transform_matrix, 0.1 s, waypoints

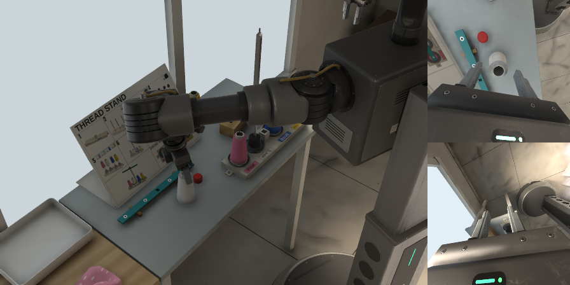R 549 -340 327, 0 0 -100, -99 -17 0, 38. L 365 447 121, -3 -17 -98, -98 18 -1, 70. Camera -676 965 1309, 63 -38 -68, -51 -86 0
right matrix: 0.171 -0.985 0.003 0.549 -0.985 -0.171 0.000 -0.340 0.000 -0.003 -1.000 0.327; gripper: 0.038
left matrix: -0.176 -0.984 -0.026 0.365 -0.969 0.178 -0.172 0.447 0.174 -0.005 -0.985 0.121; gripper: 0.070

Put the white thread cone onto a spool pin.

right matrix: 0.171 -0.985 0.002 0.549 -0.985 -0.171 0.000 -0.341 0.000 -0.002 -1.000 0.327
left matrix: -0.176 -0.984 -0.024 0.365 -0.969 0.177 -0.173 0.447 0.174 -0.007 -0.985 0.087
